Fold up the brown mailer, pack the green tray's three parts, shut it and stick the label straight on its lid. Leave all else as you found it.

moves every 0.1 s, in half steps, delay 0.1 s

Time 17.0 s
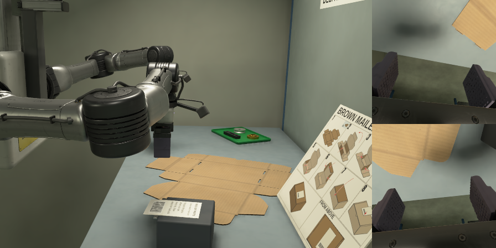C513 R485570487500600500504500400094e472534407 L476563606500600500504500400094e411530654

hold
B500501496
B500502486
B500504472
B500507458
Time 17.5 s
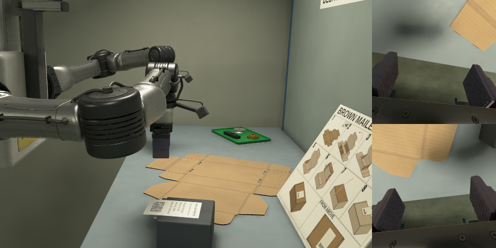C513 R485570485500600500501500400094e470534406 L478563604500600500501500400094e413530653

B500509446
B500510437
B499512429
B498513424
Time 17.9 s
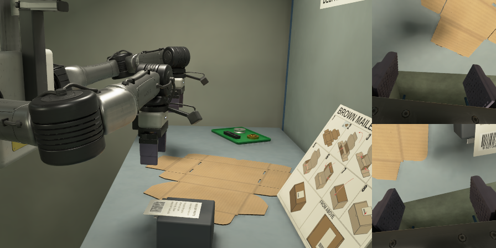C513 R480570471500600500485500401094e455534396 L493563590500600500485500401094e434530650

B498513421
B498512422
B497512426
B496510433
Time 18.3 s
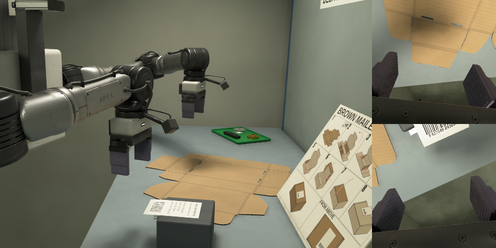C513 R469570454500600500464500407094e428534387 L508563567500600500464500407094e464530638

B496509442
B497507453
B497505466
B498503479
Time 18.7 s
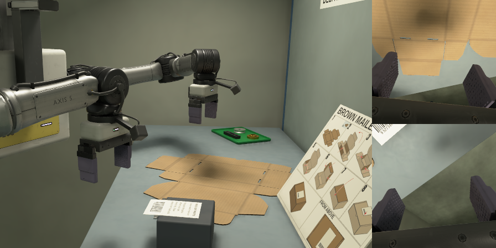C513 R458570443500600500449500414094e405534384 L514563549500600500449500414094e484530625

hold
hold
hold
hold
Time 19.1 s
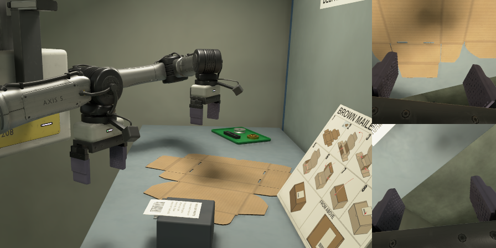C513 R456570442500600500447500415094e400534384 L515563546500600500447500415094e487530622

hold
L535498481494514498460
L572494460490528498460
L592488449486536495460
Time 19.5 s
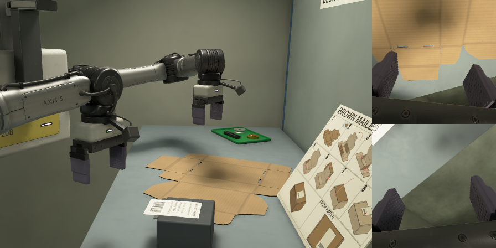C513 R456570442500600500447500415094e400534384 L519563544500600498442498418094e488530621

L590482451487536494500
L590478455488536489500
L589474460489536488460e529480445
L589470460491536484460
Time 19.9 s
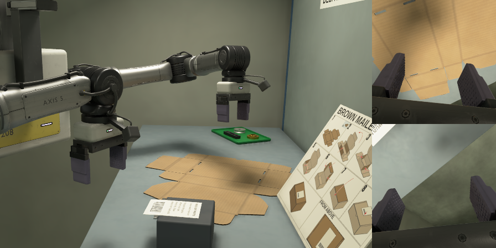C513 R456570442500600500447500415094e400534384 L537560534503599489423495436072e495529610

L588466464494536484460
L584468466495534482460
L582472470497534481460
L580478473499534480460
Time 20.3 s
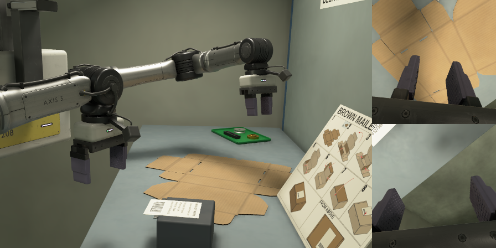C513 R456570442500600500447500415094e400534384 L555553527510598483410502457036e500525599

L578484476500532478500
L576492478503532478500
L573500480503532478500e513494450
L569514485506532477500
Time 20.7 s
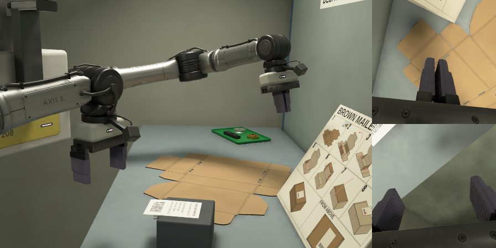C513 R456570442500600500447500415094e400534384 L571550522519596480403515480000e504524587

L567528488507532476500
L563550490510530475500
L557566491512528476500
L553584493512528479500
